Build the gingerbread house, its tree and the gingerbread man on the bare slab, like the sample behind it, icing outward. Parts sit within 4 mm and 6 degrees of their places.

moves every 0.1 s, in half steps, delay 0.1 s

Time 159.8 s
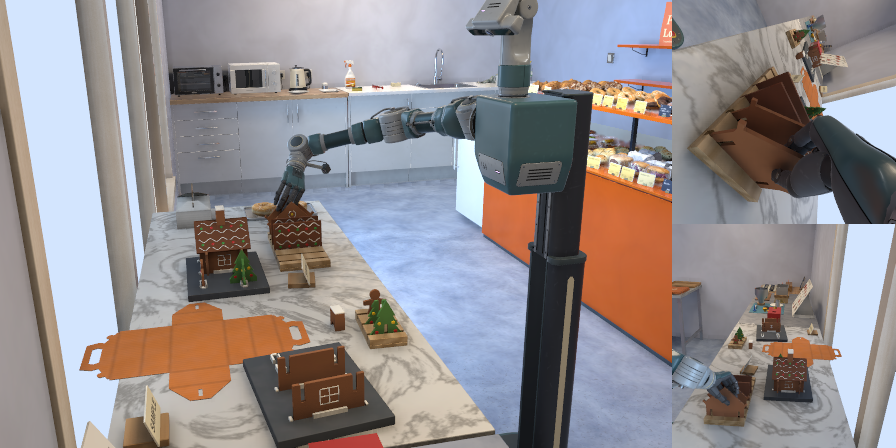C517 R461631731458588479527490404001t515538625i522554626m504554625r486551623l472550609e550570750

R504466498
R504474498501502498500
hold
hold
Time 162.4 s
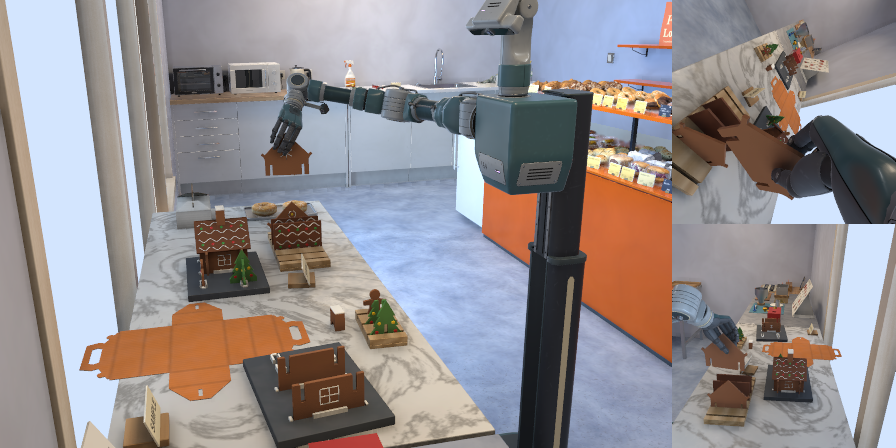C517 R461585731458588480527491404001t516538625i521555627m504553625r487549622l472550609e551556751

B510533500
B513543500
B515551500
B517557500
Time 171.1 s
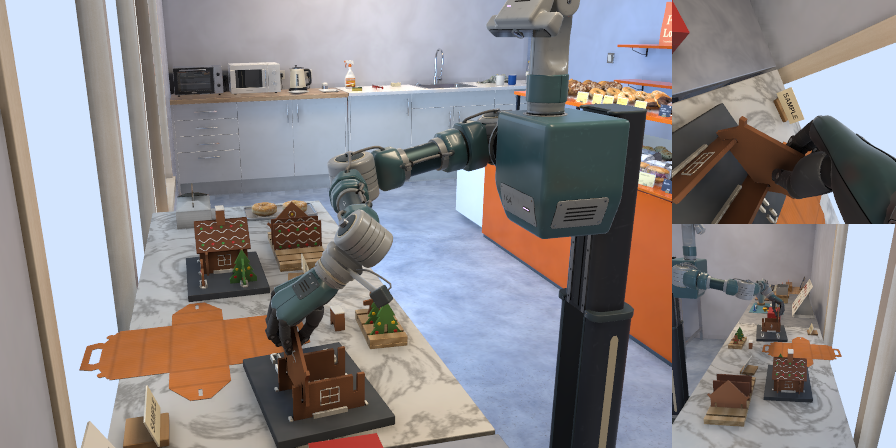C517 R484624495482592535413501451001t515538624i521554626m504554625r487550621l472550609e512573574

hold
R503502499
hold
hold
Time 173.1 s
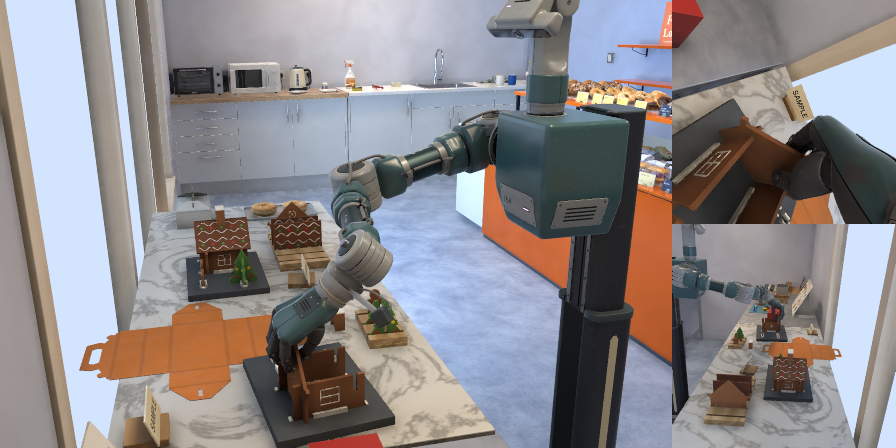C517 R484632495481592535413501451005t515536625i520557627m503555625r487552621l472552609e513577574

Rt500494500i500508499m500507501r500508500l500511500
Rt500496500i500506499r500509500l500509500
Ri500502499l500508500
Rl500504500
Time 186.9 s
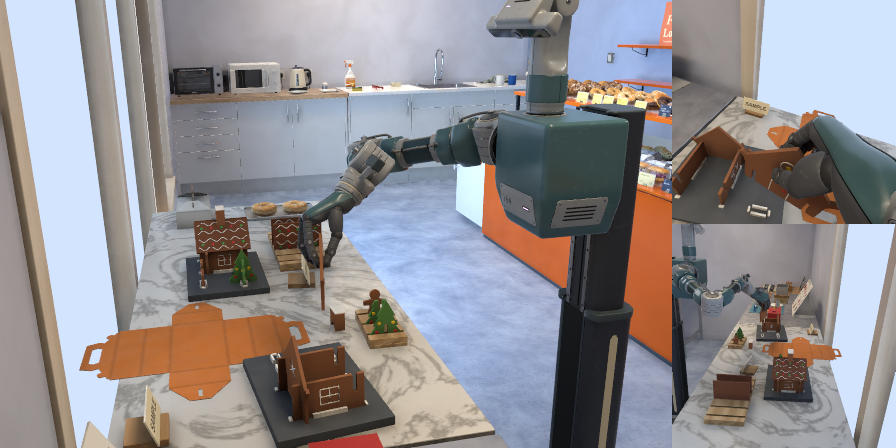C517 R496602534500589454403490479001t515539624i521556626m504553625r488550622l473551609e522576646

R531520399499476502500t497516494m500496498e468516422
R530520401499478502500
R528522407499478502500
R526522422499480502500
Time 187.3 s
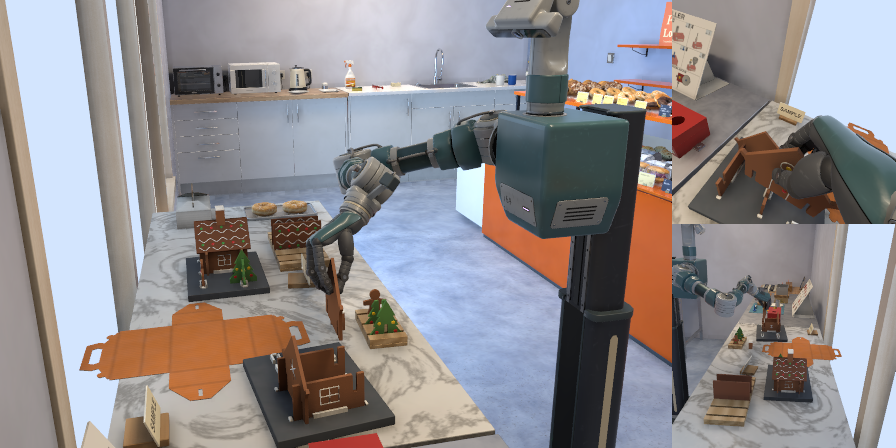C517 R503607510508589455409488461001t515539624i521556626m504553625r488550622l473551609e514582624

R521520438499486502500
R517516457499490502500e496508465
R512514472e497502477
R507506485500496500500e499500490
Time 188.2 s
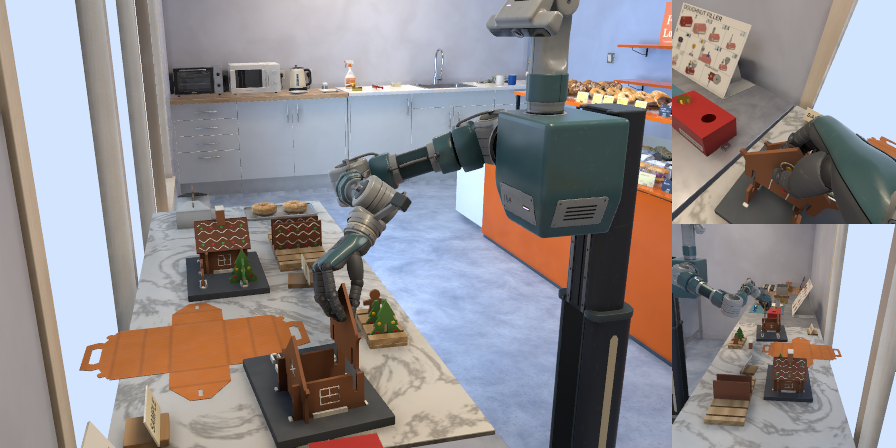C517 R506612500512589455413488453001t515539624i521556626m504553625r488550622l473551609e513584616

hold
R503500499
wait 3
R504506498502500501500
R504512498
R504516498502498501500
R503518499
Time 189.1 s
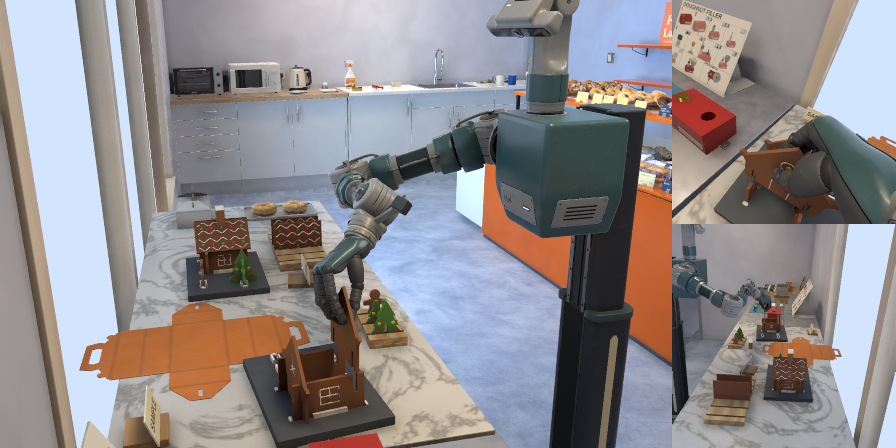C517 R506614499511589456413488453001t515539624i521556626m504553625r488550622l473551609e513585616

R503522499
R504526498
R504528498
R504526498
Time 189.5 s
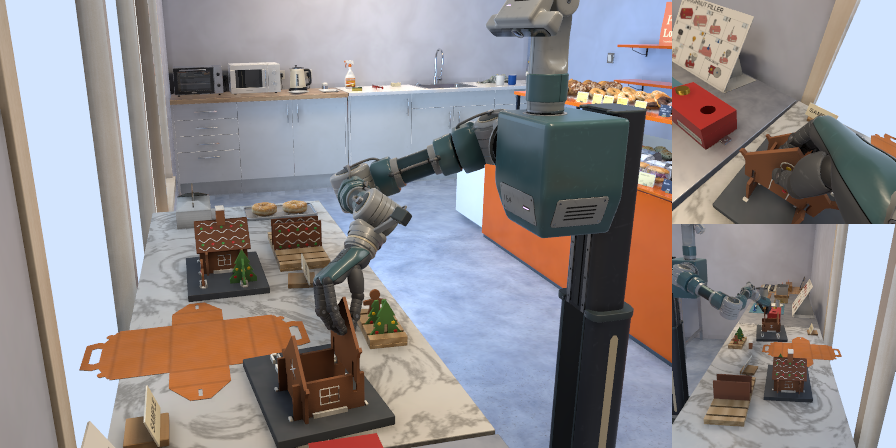C517 R507619499511589456413488452001t515539624i521556626m504553625r488550622l473551609e514588616

R503516499
hold
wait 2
R502502497
R502506497502502501500
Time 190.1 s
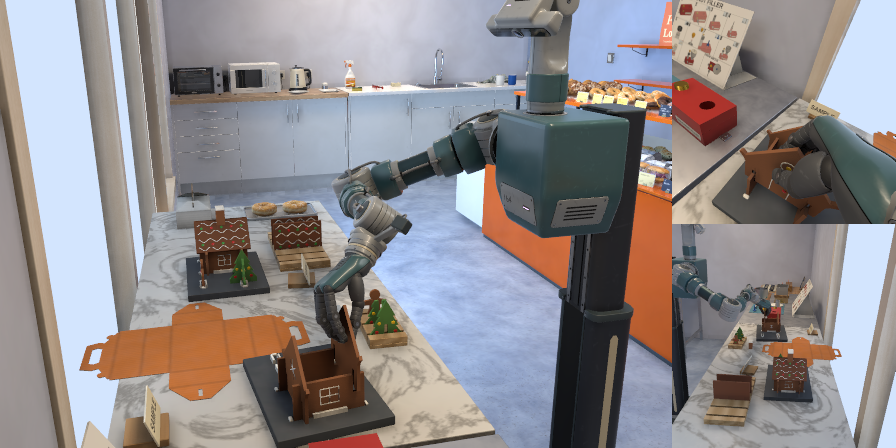C517 R507622499511589456413488452001t515539624i521556626m504553625r488550622l473551609e515590616

R502508497
R503508499
R503508499
R503508499
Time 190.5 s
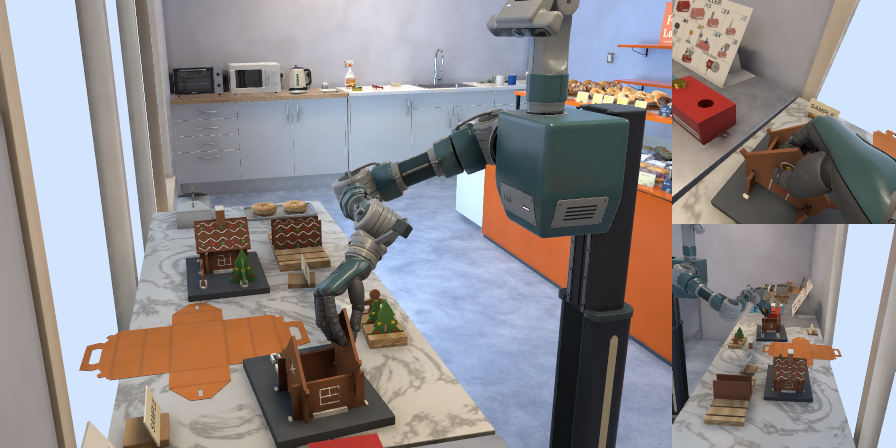C517 R506623499511589457413488453001t515539624i521556626m504553625r488550622l473551609e515591616

hold
hold
hold
R503512499e499500502
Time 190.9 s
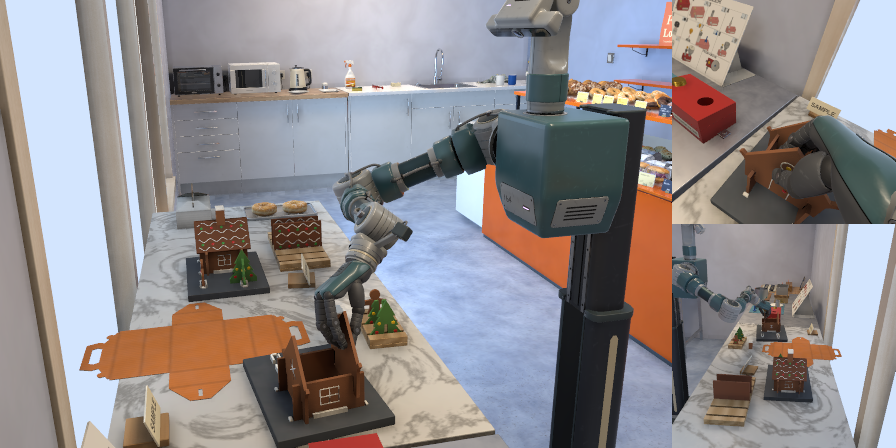C517 R507624499511589457413488453001t515539624i521556626m504553625r488550622l473551609e516591616

R503526499e503506502
R501534498
R502532497
R504520498
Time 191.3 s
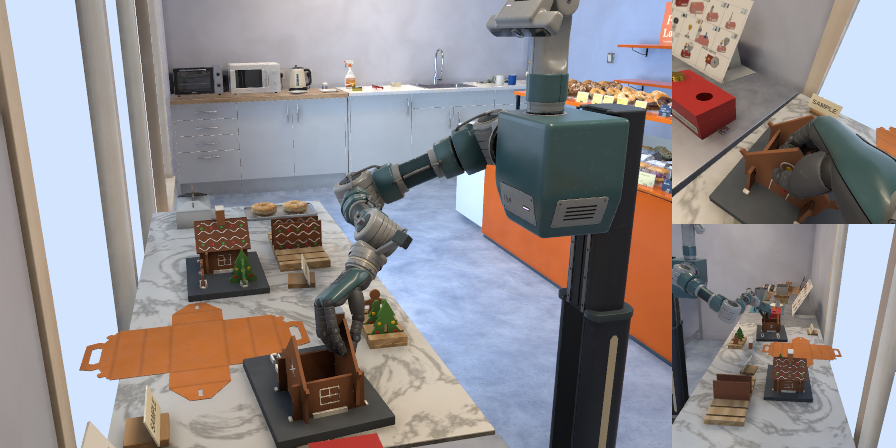C517 R506630499511589457413488453001t515538624i521556626m504553625r488550622l473551609e517594616

hold
R503500499t497515495i499491497m501495498r501495497
hold
Rt497511496i499493498m500497498r500497498
Rt499504498i500498499m500499499r500499500
Rt500499500i500501500m499501500r500501500l500501500
Rt500499500i501501500m500501500r500501500l500502500
Rt500498500i500502500m500502500r500502500l500503500
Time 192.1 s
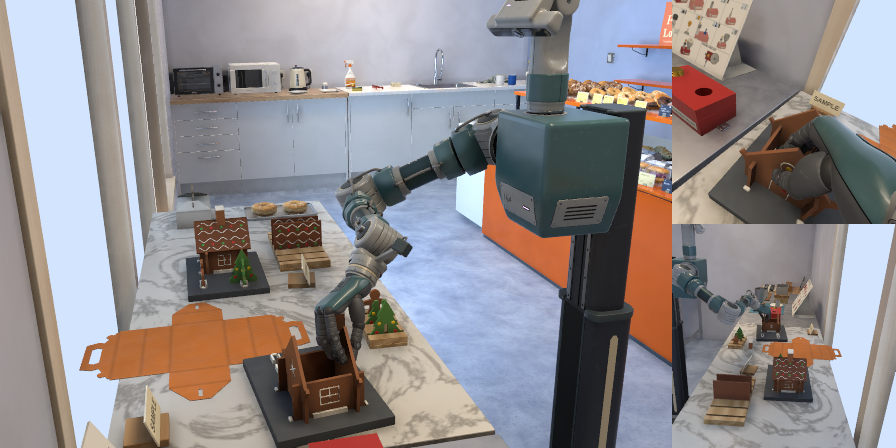C517 R506631499511589456413488453004t515537624i521557626m504554625r487551622l473551609e517594616

Rt500498500i500502500m500503500r500503500l500503500
Rt500494500i500506500m500507500r500507500l500506500
Rm500508500r500512500l500511500
hold
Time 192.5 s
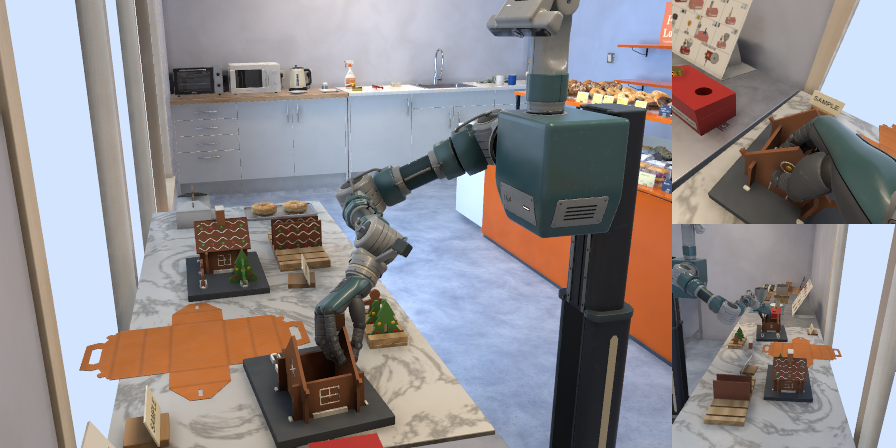C517 R506631499511589457413488453009t515534625i521559626m504557625r487554622l473555609e517594616

Rl500507500
hold
hold
hold
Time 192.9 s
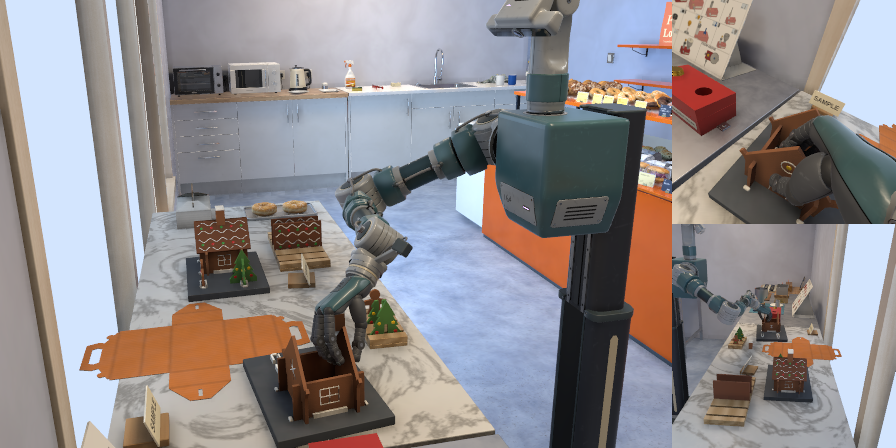C517 R506631499511589457413488453018t515531625i521563626m504563625r487564622l473565609e517594616

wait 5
R501484498
R501466498
R501444498
R502432504503502499500e480458497
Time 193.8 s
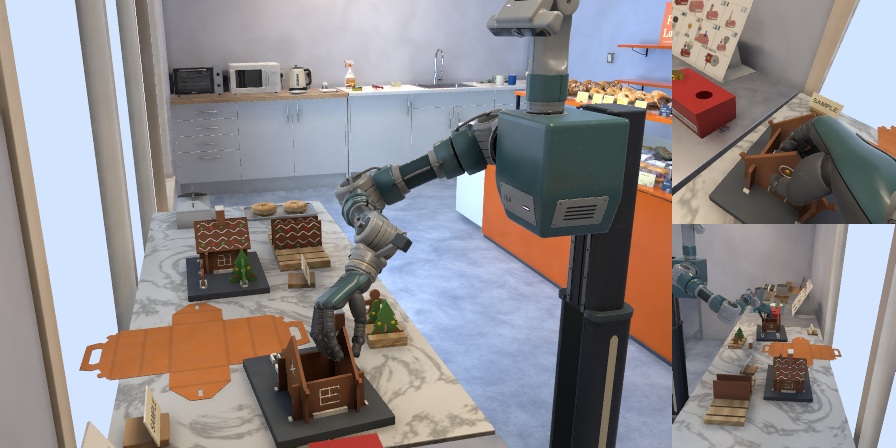C517 R506628499511589456413488453018t515530625i521563626m504563625r487564622l473566609e516593616

R496434526504510500500e484454511
R489446552509518501500
R484466579513524501500
R480482595516530500500
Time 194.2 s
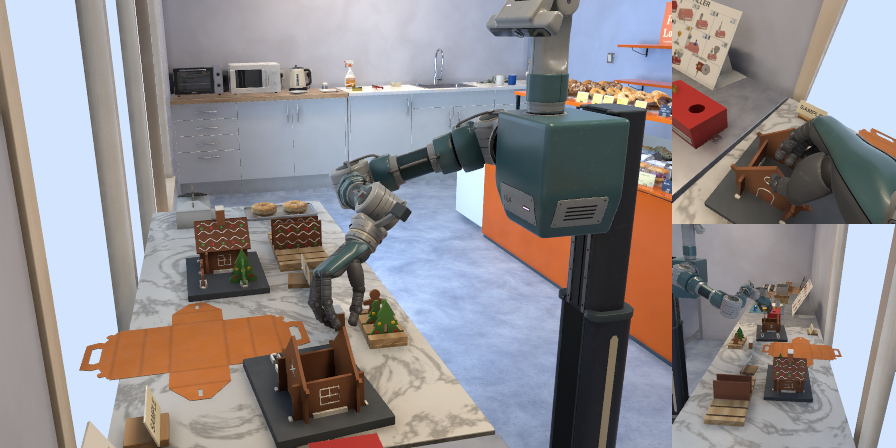C517 R505615505508591459410489459018t515530625i521563626m504563625r487564622l473566609e513584618

R478492601516532500500e509476555
R479494600516532500500e511474556
R479496600517532499500e513478555
R478496601518530497500e518480555
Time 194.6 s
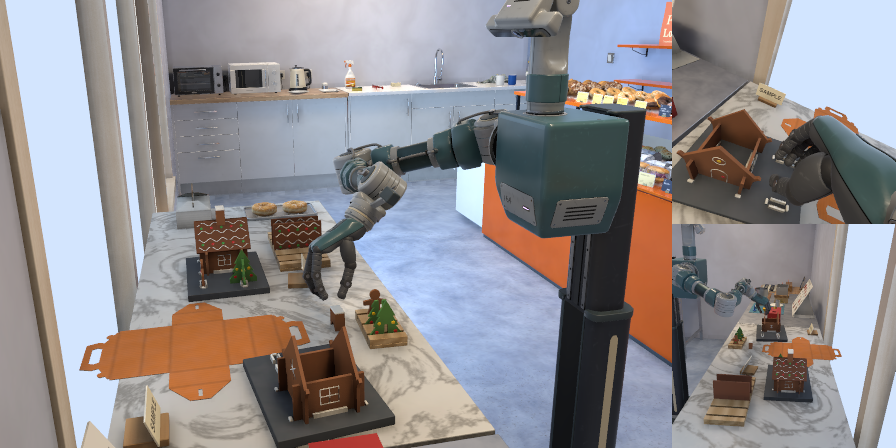C517 R500613527499595468403492479018t515530625i521563626m504563625r487564622l473566609e515580630

R478498601518530497500e521480555
R478498601516530496500e524480557
R478500601515530495500e528480554
R478498601515530495500e530480555
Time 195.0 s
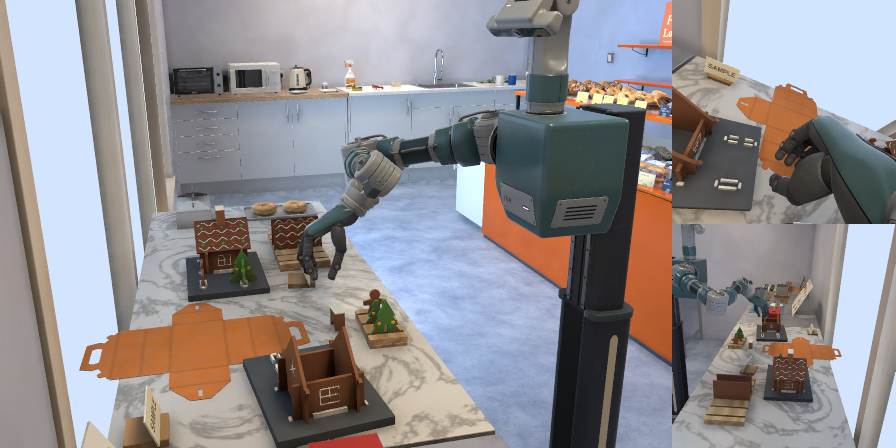C517 R495612549496598480400496501018t515530625i521563626m504563625r487564622l473566609e520575642

R479498600515530495500e531478554
R479498600516528493500
R478500601514528492500
R480500602512528491500
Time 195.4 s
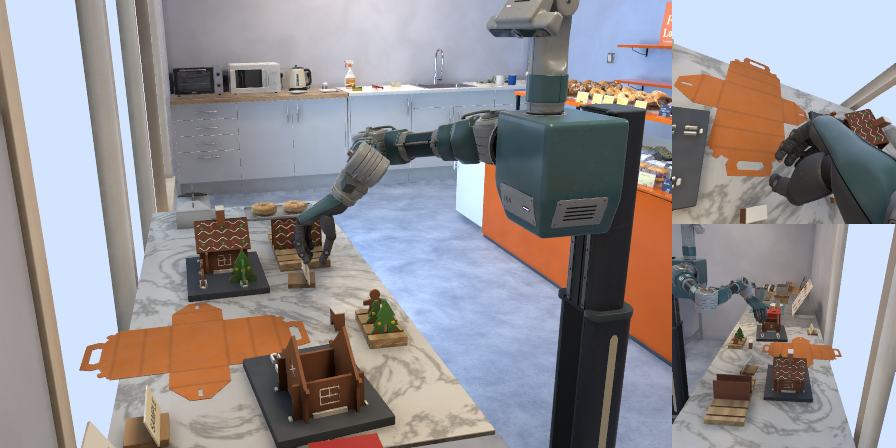C517 R489612575498600493403500525018t515530625i521563626m504563625r487564622l473566609e529570656

R480502602512526491500
R480500602512526491500
R481500601511526493500
R481502601510526492500e539482536
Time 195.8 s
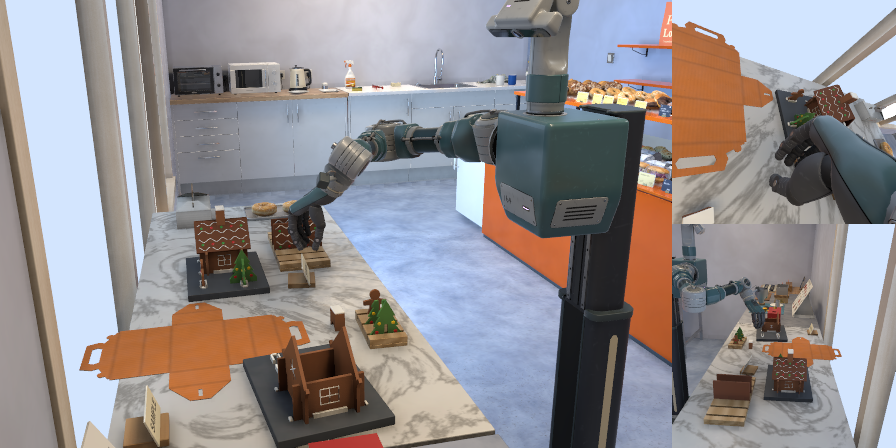C517 R485613595504600500409503541018t515530625i521563626m504563625r487564622l473566609e535568663

R480502602511526490500e535480531
R479500604511526490500
R482502603508526491500
R482502603508524491500
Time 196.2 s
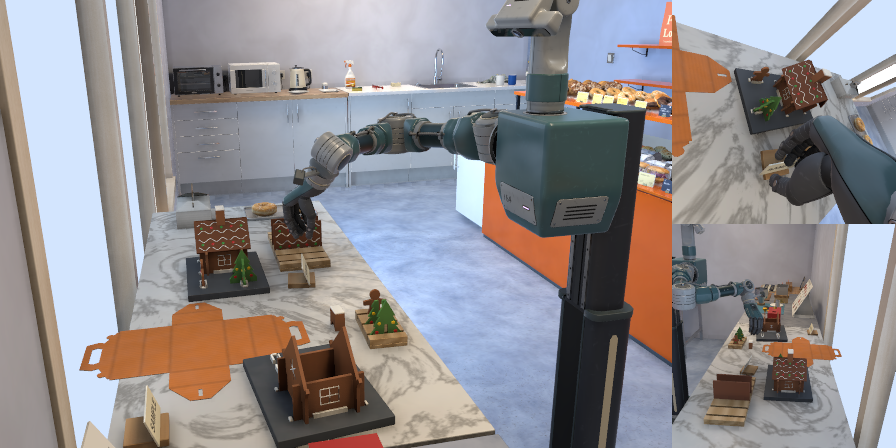C517 R481613617511599505419506558018t515530625i521563626m504563625r487564622l473566609e543565670

R482502603508524491500
R482504603506524490500
R482506603506522490500
R482506603506522490500
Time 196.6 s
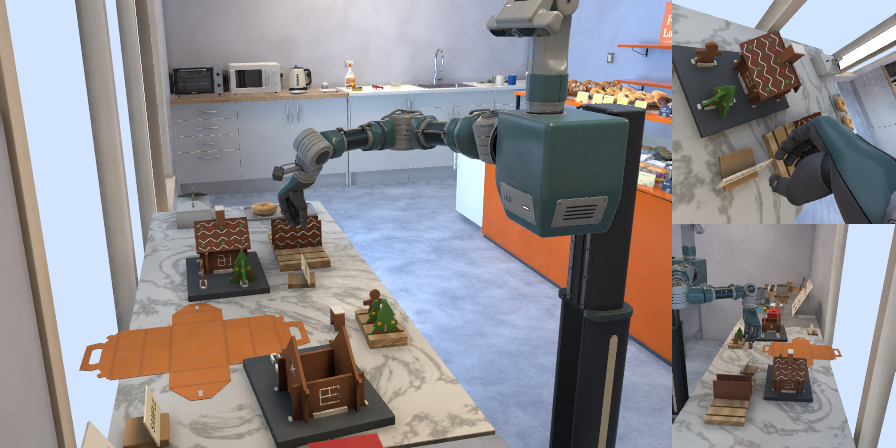C517 R477614640520598507432509572018t515530625i521563626m504563625r487564622l473566609e548564673

R483504605506522490500
R483504605505522491500
R484506603505522491500e497498498
R484508603503522490500e488494493
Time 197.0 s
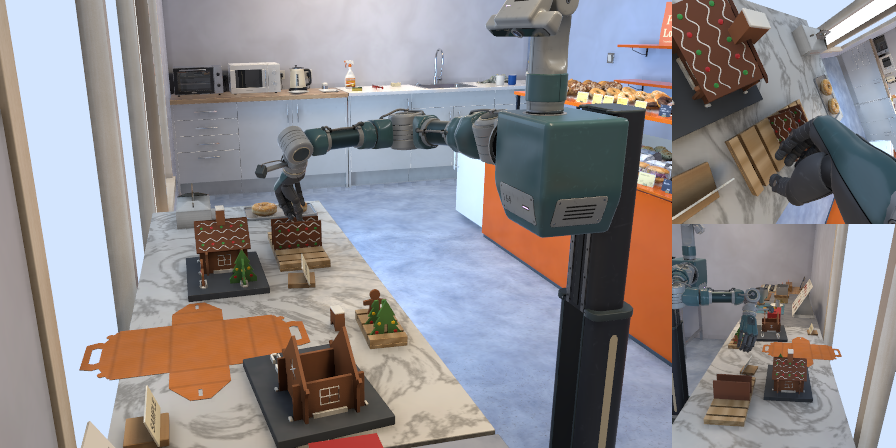C517 R472616666530595505447512584018t515530625i521563626m504563625r487564622l473566609e549563674

R483508605503520490500
R484512603503520490500
R486514599502518492500
R485516594504516493500
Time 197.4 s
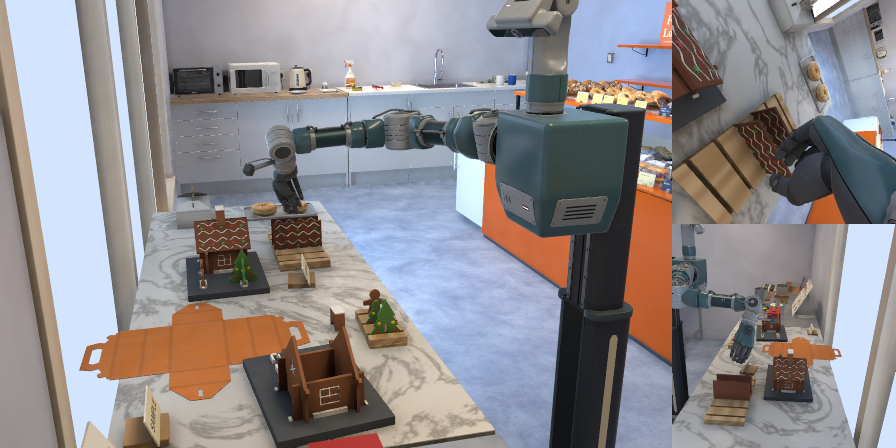C517 R469619688538592501462515591018t515530625i521563626m504563625r487564622l473566609e544564670

R489518580503514495500
R490520562503512495500
R497520540502506497500
R499518521501502498500
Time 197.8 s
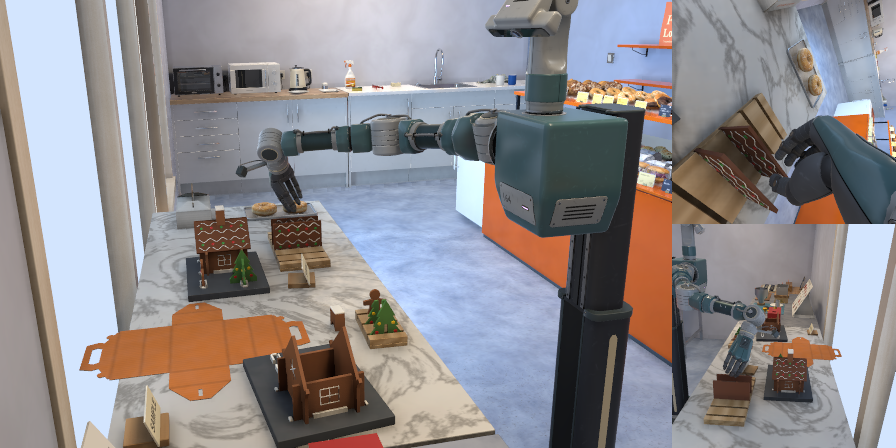C517 R467623704542591498471516595018t515530625i521563626m504563625r487564622l473566609e537566665

R502510508
R503502499
R503498495502500501500
hold
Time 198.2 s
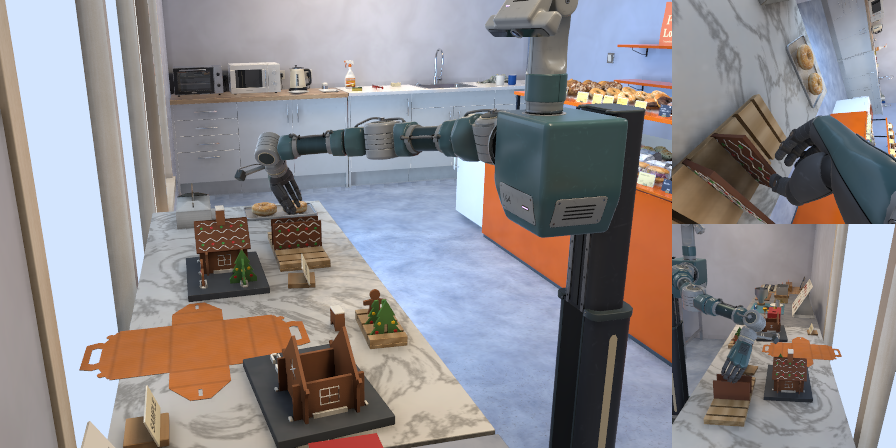C517 R466625707543590498472516595018t515530625i521563626m504563625r487564622l473566609e534567662

R505500496
R507512497502502501500
R507524497502502504500
R507534497
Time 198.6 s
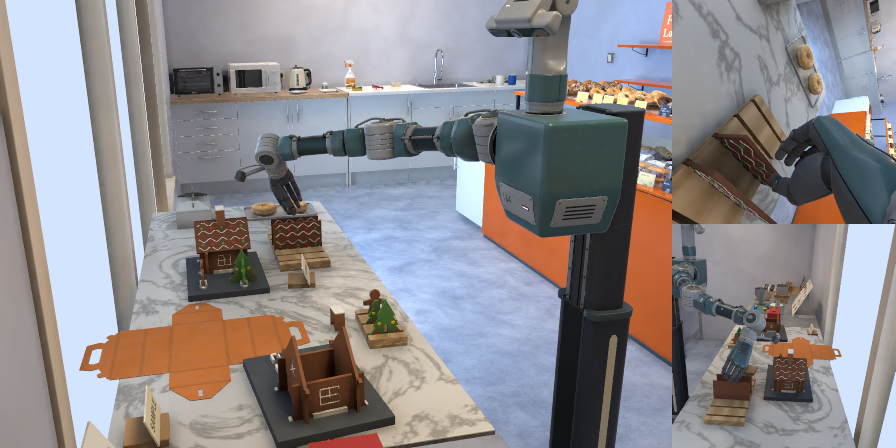C517 R466626707543590498473515595018t515530625i521563626m504563625r487564622l473566609e534568662

R507538497502500501500
R505534496
R502524497
R504510498
